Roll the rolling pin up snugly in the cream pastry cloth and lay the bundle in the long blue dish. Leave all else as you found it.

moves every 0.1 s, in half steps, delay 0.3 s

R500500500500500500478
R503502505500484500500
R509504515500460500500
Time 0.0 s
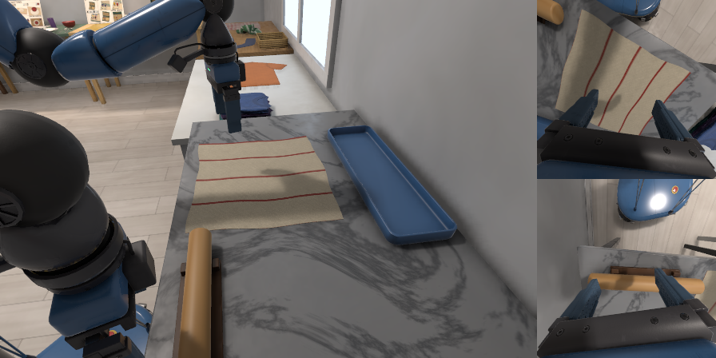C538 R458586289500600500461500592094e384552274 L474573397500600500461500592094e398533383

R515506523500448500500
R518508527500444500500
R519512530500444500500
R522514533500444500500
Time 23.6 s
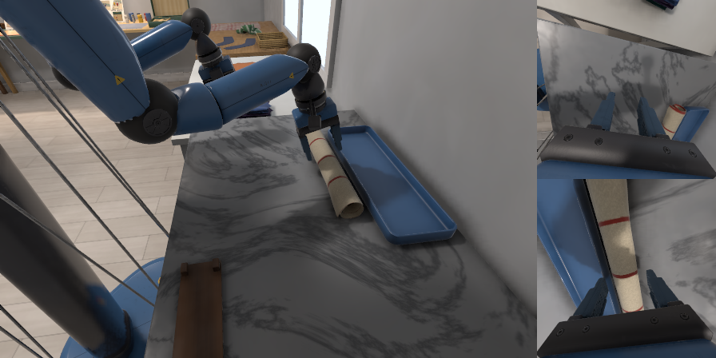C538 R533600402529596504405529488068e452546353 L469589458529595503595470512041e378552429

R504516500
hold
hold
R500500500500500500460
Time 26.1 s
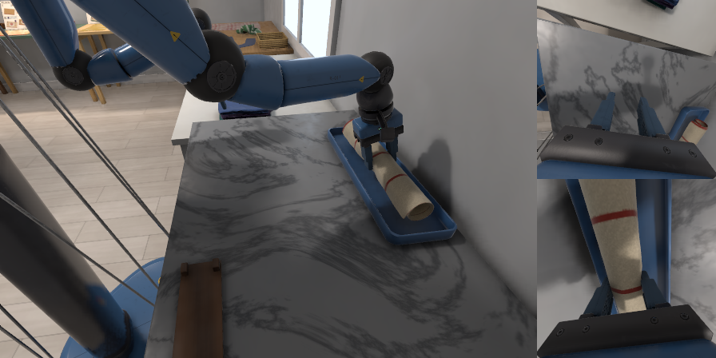C538 R566601393529595504405530488047e477531357 L469589458529596503595470512041e378552429

hold
R497512501
R496526500
R494528500500502500500
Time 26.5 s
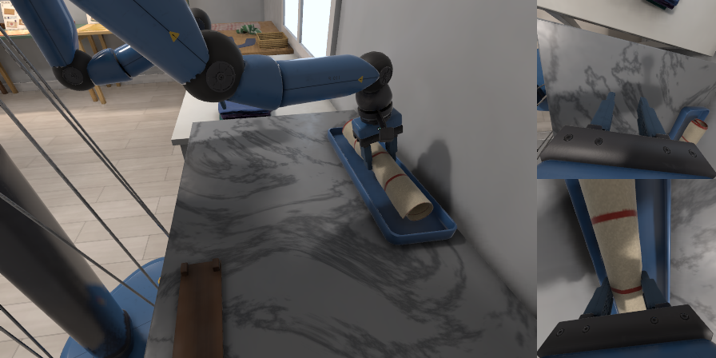C538 R566602393530595504405530488047e477531358 L469589458529596503595470512041e378552429

R496520500
R498510499
hold
hold
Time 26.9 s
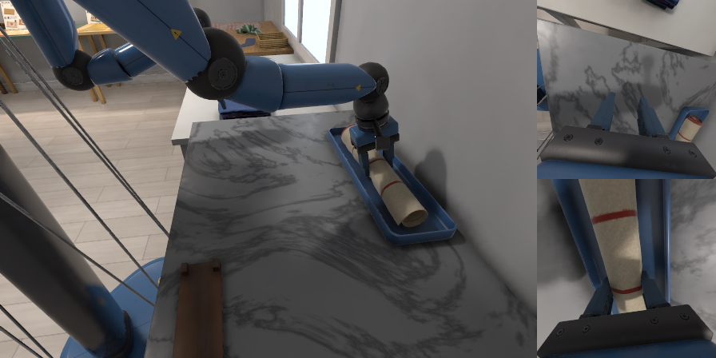C538 R565607394529595504405530488047e478531358 L469589458529596503595470512041e378552429

hold
R500500500500500500513
hold
hold
hold
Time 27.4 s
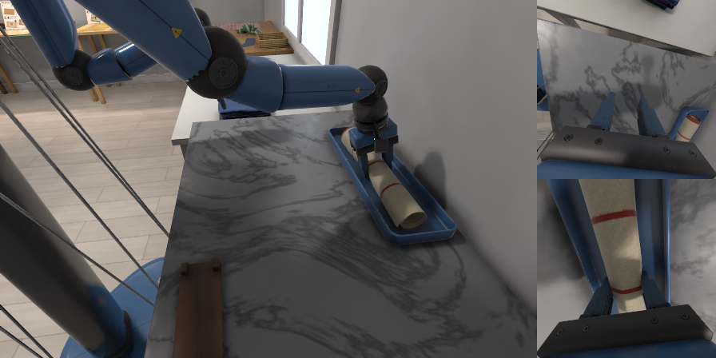C538 R565608394530595504405530488047e478530358 L469589458529596503595470512041e378552429

R498496499
R490476498
R480452497
R463434497
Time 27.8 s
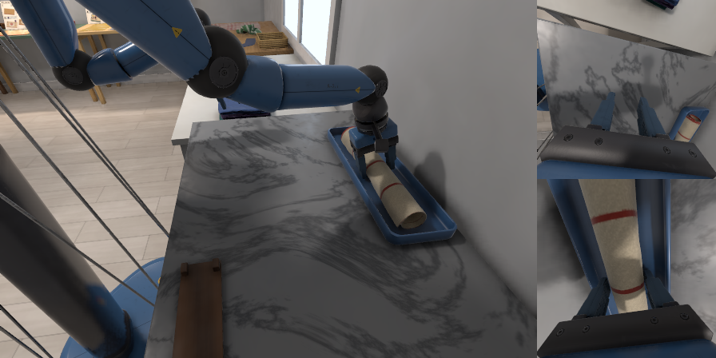C538 R565608394530595504405530488060e478530358 L469589458529596503595470512041e378552429

R445428494500500500534
R424438491499500497500
R412452491500500494500
R408460489501500492500
